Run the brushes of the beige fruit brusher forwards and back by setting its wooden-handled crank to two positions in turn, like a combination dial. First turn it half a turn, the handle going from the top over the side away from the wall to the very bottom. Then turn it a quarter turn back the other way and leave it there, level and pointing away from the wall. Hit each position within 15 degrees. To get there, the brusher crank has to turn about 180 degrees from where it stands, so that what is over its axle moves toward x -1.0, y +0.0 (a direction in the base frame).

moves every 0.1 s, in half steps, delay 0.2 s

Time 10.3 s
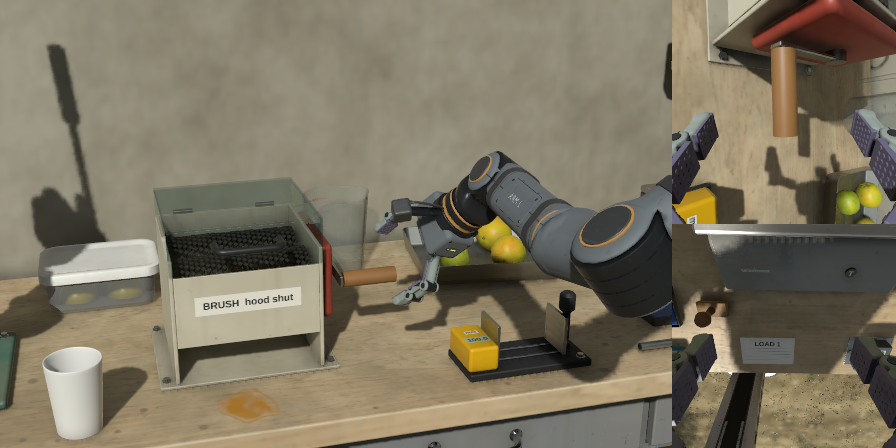C518 R699600640500600500597500526106e719571566 L522620567437566541481436575105e573581464

L538472481488490508500
R502498499 L520484488
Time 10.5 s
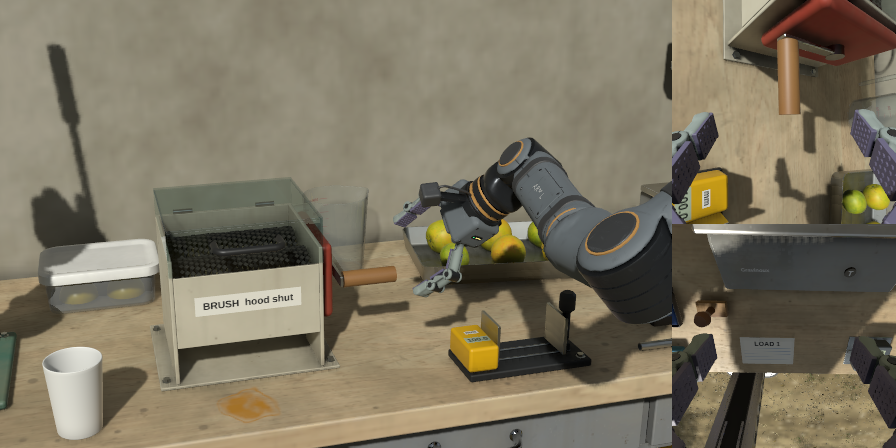C518 R699600640500600500597500526106e719571566 L528616565433566534480440577105e575584464

L509492493
hold
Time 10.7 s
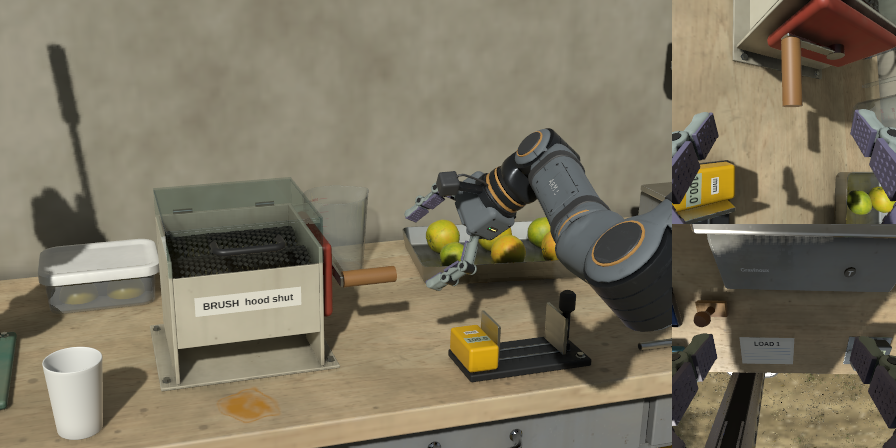C518 R699600641500600500597500526106e719571567 L530615564431566531479441578105e577585465

hold
hold
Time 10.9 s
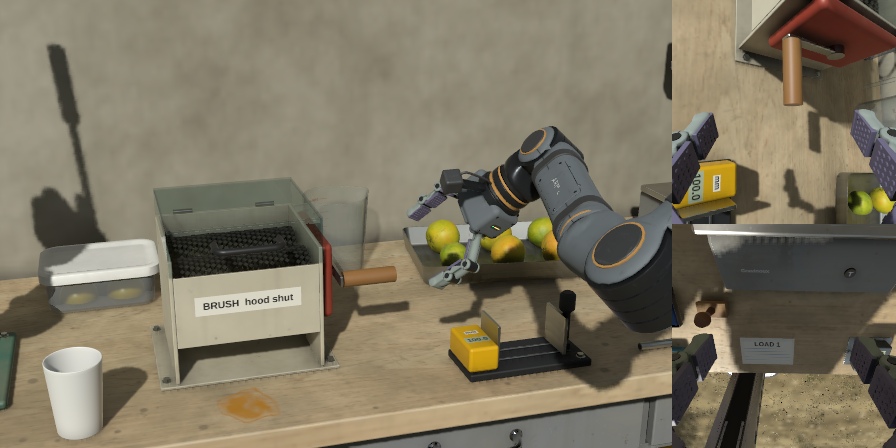C518 R699600641500600500597500526106e719570567 L530615564431566531479441578105e577585465

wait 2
L503496497
L505496495
